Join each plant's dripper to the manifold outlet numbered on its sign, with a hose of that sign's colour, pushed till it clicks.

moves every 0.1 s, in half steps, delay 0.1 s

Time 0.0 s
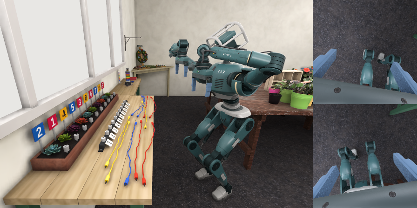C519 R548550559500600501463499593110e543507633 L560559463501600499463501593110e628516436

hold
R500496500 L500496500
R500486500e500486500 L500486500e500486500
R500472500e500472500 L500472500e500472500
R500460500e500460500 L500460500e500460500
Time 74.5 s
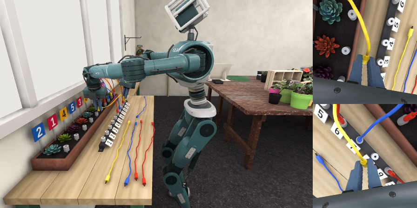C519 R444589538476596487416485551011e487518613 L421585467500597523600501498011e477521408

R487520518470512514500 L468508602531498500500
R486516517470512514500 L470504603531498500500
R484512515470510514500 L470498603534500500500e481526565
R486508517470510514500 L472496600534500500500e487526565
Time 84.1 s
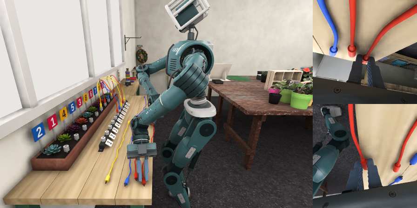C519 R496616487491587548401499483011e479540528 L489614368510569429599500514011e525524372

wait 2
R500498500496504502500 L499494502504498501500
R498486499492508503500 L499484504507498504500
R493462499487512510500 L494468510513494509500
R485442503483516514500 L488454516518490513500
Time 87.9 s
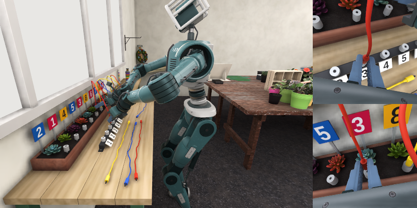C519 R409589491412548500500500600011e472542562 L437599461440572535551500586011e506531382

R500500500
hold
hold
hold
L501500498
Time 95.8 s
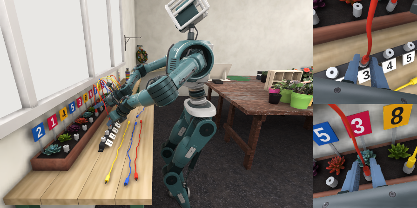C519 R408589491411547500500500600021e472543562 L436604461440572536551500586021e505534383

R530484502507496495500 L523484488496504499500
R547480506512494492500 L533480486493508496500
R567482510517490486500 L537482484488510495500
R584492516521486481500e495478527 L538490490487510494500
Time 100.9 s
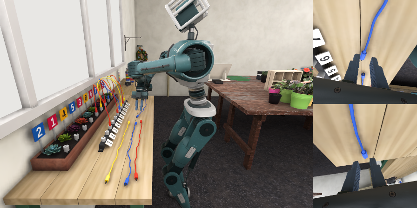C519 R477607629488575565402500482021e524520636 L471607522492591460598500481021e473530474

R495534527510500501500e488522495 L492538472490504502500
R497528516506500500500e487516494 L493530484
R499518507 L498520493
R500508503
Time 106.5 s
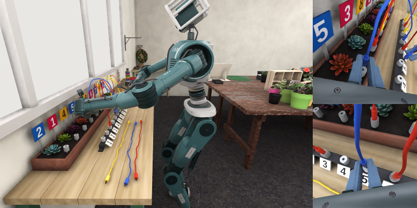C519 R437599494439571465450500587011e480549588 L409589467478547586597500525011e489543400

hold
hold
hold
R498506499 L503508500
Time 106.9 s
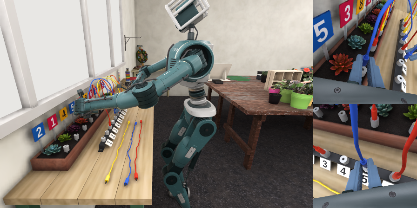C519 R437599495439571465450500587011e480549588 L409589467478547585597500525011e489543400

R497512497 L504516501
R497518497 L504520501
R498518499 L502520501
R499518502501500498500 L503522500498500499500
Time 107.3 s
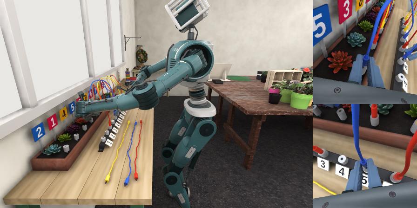C519 R436601494439571465450500587011e480550587 L409591467478547585597500525011e490544400

R499520502 L501522498497500497500
R499530504504500495500 L501528498495500496500
R499542504505502491500 L501538496493500496500
R499552507506502490500e498506490 L501544496491500495500
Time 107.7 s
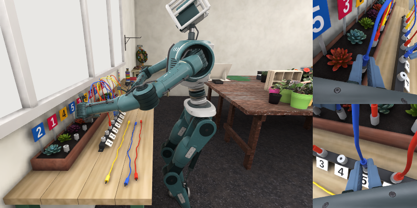C519 R436602494438571465450500587011e480551587 L409594467478548585597500525011e489545402

R499558510508502488500 L502550494491500492500
R499548510508502488500 L502546494
L502544494491500495500
R496534507504502495500 L502532494493500496500
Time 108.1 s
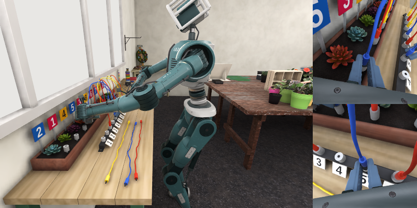C519 R437605494441573466450500587011e480551586 L409596467478548585597499525011e489546403

R498526506501502498500 L503522497497500497500e501496496
R497514503500500500500 L501510498500500500500
R499504502499500502500 L500498500502500501500
R497502500 L500496500502500501500
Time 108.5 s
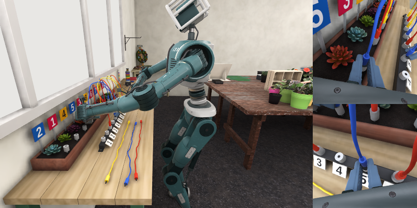C519 R437605494439571465450500587011e480551587 L409596467478547585597500526011e489546402

hold
hold
R499498502
R500494500
R500486500
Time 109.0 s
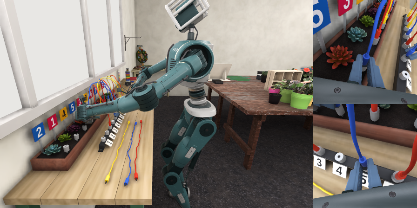C519 R437605494439571465450500587011e481551587 L409596467477547585597500526011e490546401

R501480498500500503500
R501484498500500503500
R501490498497500503500
R501496498499500502500
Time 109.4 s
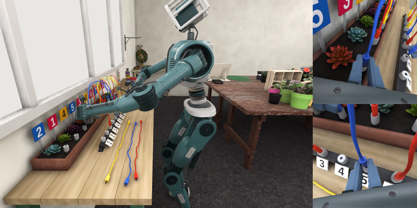C519 R437602494438571465450500587011e480550587 L409596467478547585597500526011e490546401

hold
hold
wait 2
R502500501
hold
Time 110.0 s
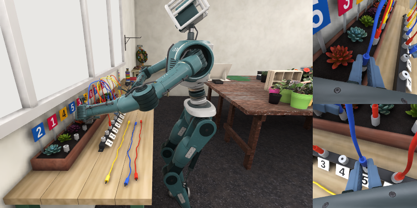C519 R437601494438570465450500587011e480550587 L409596467478548585597500526011e490546401

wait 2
R502506501497500503500
R503512503496500507500
R503516503496500507500
R500516503
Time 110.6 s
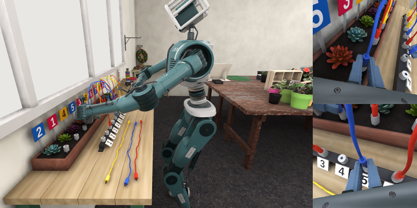C519 R437603494436568464450500587011e482552588 L409596467478548585597500526011e490546401

R500518503
R502518504
R503526505503500497500
R503536505505502494500e498502493 L499496502
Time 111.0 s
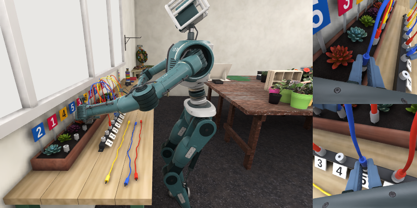C519 R437605494435566462450500587011e483554588 L409596467477548585597500526011e490546402

R503540508505502491500e497502492
R503544508506502490500 L497496500
R503540508
R503536505505500494500
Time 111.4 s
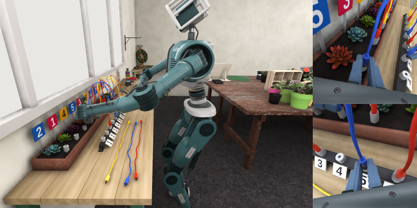C519 R437605494434565462450500587011e483554588 L409596467477548585597500526011e490546402

R502526504503500497500 L500496500
R502516501501500498500
R502514501
hold
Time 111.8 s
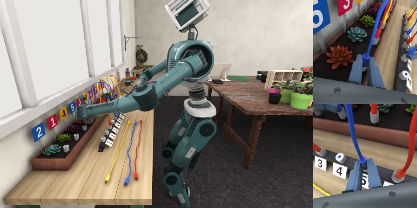C519 R437605494434565462450500587011e483554589 L409596467477548585597500526011e490546401

hold
R503514503505500491500
R505516504509500487500
R506516505510500482500
R508518507511500481500
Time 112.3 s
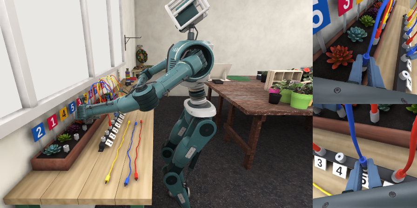C519 R437605494436568463450500587011e482553588 L409596467477548585597500526011e490546401

R509520508513500479500
R509520508514502478500
R512520508513502479500
R512516508510500485500
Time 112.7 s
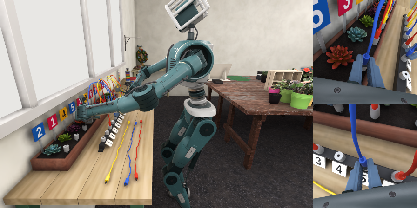C519 R437605494445577468450500587011e479549585 L409596467477547585597500526011e490546401

R510512506
R509508505
hold
R509506505
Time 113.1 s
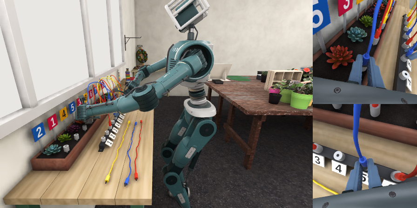C519 R437605494448580470450500586011e478548584 L409596467478547585597500526011e490546401

hold
hold
R505504504501500498508
R503504503500500500500
hold
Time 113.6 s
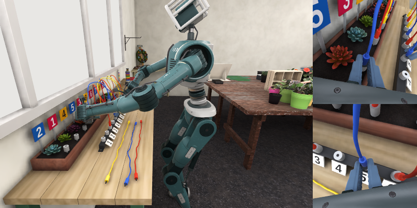C519 R437605494448580470450500587012e478548584 L409596467478547585597500526011e490546401

R506506502
R509508505
hold
R509508505
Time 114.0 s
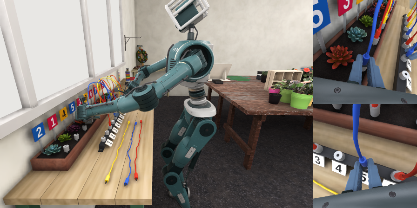C519 R437605494447579470450500587012e478548584 L409596467478548585597500526011e490546401

hold
hold
hold
hold
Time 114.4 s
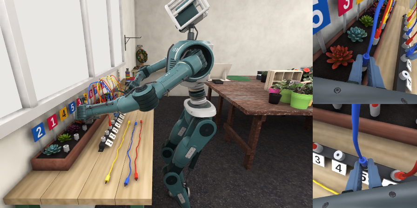C519 R437605494447579470450500587012e478548584 L409596467478547585597500526011e490546401

hold
R507506504503500497509
R506504505
R506504505505500491500e491486495
R505502504507500485500
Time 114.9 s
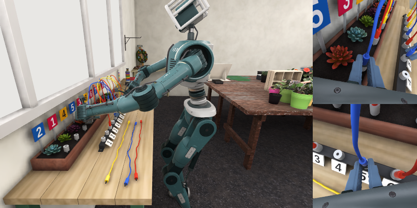C519 R437605495448580470450500587013e478548584 L409596467478547585597500526011e490546401

R505502504510500482500
R503502503510500485500
R503500503506500490500
hold
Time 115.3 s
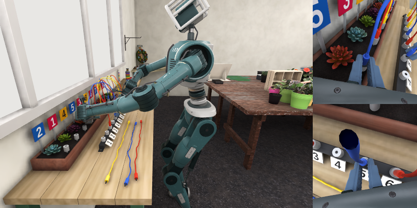C519 R438606495457586475450500586013e476545582 L409596467478547585597500526011e490546401

hold
R502500501500500500490
R500502500
R502506501
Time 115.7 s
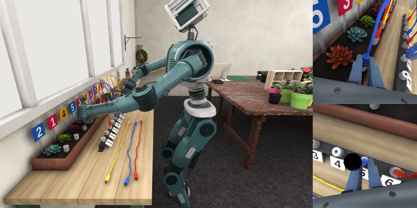C519 R438606495458587475450500586012e475544582 L409596467478547585597500526011e490546401

R502512501501500498500
R502518504503500497500
R502520504
R502520504
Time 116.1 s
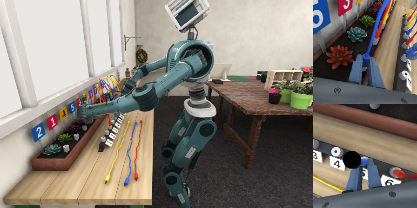C519 R438606495458587475449500586011e475545581 L409596467477548585597500526011e490546401

R502518504
R503510503
R502504501501500498500
hold
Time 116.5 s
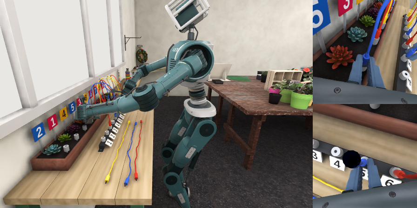C519 R438606495458587475449500586011e475545581 L409596467477547585597500526011e490546401

R502502501
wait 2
R502500501500500500510 L500496500502500501510
R502498501
hold
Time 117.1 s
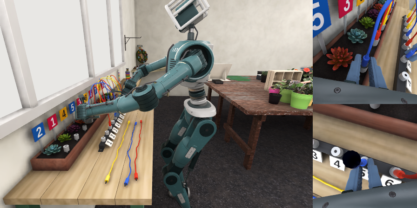C519 R438606495458588475449500586017e475545581 L409595467477547585597501526020e490546401

R498496499
hold
hold
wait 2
R498492499496500507500 L502496501
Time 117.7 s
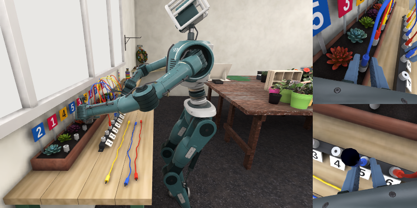C519 R438606495458588475449500586021e475545582 L409596467477547585597500526021e490546401

R497484497490502515500 L500490503498500499500
R496478499486502522500 L500482503497500500500
R494474498482500527500 L500480503
R494472498482500530500e516512524 L500478503497500500500
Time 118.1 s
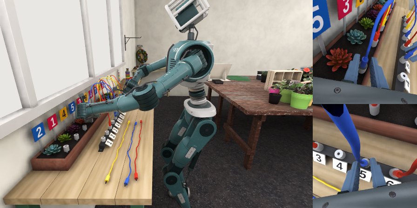C519 R437604495452583472450501587021e477546584 L409594468477547585597500526021e490545400

R495474496485502527500 L499480502497500500500
R497482497490502518500 L499486502
R497490497493500508500 L500496500
R497496500497500503500 L500498500499500502500
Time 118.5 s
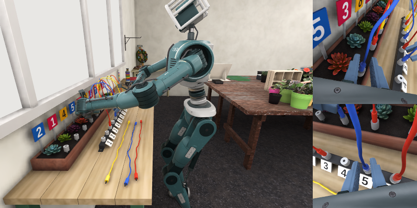C519 R436598494437568463450501587021e480549588 L409590468477549584597501526021e490542399

hold
hold
R500500500500500500478 L500500500500500500479
hold
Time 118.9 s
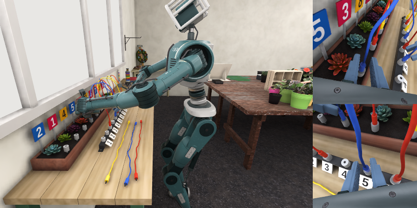C519 R436597494436567462450501587021e480549589 L409590468477549584597502526021e490542399

hold
hold
hold
hold
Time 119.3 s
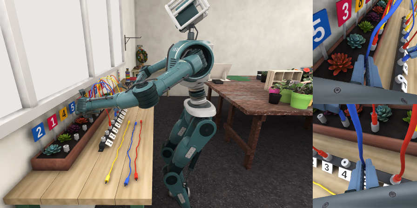C519 R436597494436567462451501587005e480549589 L409590468477549584597502526005e490542399

hold
R498504499504500495500 L500502500503500497500
R497508497508500491500 L500506497505500497500
R497516500508500491500 L500516497501500496500
R497528503507500492500 L501526496495500496500
R499538507505500491500 L502536494491502495500
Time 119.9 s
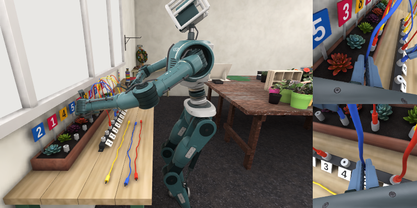C519 R436598494438570465450500587005e479547587 L409590468477547585597500526005e490543400

R501548508506502490500 L504546493490502494500
R499548510508502491500 L505554491488500492500
R499552510 L505558491487500491500
hold
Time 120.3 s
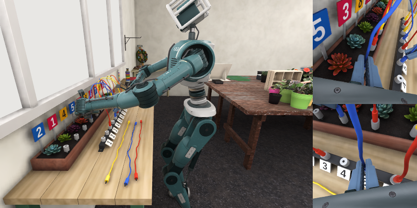C519 R436599494439571465450500587005e479548586 L409590468478548585597500525005e489543401

R499546510 L504550495491500492500
R499534507504502493500 L499526507498500496500
R499520504501500496500 L501512508500500500500e500496494
R500508503500500497500e499496502 L499500507502500501500
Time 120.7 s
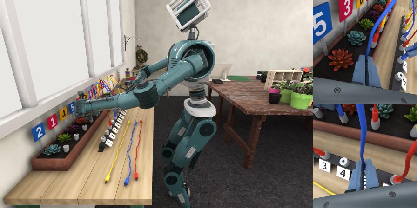C519 R436599494439571465450499587006e479548587 L410591466478549584597499526003e489544400

R500498500500500500500e497492500 L498492509502500501500
R500496500 L498492509
L499494507502500501500
hold
